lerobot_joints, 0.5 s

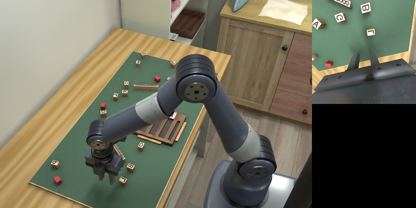R joints -17 39 87 0 55 110, 501 133 84, 0 0 -100, -100 6 0, 30. Torso joints 528. Base. Camera 141 713 1079, 22 -68 -70, -95 -32 1
{"j1.pos": -16.9, "j2.pos": 38.5, "j3.pos": 86.8, "j4.pos": -0.3, "j5.pos": 54.6, "j6.pos": 110.3, "grip.pos": 27, "t1.pos": 528.3, "forward.pos": 0.0, "left.pos": 0.0, "turn_left.pos": 0.0}

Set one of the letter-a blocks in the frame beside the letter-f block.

{"j1.pos": -15.4, "j2.pos": 39.2, "j3.pos": 85.5, "j4.pos": -0.4, "j5.pos": 55.3, "j6.pos": 107.4, "grip.pos": 32, "t1.pos": 528.3, "forward.pos": 0.0, "left.pos": 0.0, "turn_left.pos": 0.0}
